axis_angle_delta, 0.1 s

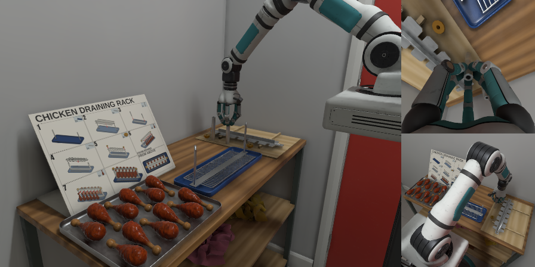R 640 -112 892, 0 0 -100, 100 4 0, 14, tips 0 -15 147, 14 -5 147, 9 12 147, -8 12 147, -13 -4 148. Base. Camera -10 964 1234, 57 -76 -30, -80 -60 2

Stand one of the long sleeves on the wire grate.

position: 0.0 0.0 0.0; gripper: 0.0; thumb: 0.0 1.1 -0.5; index: -1.5 0.5 -0.9; middle: -0.9 -1.3 -0.9; ring: 0.9 -1.4 -0.9; little: 1.3 0.5 -0.9
base: 0.0 0.0 0.0
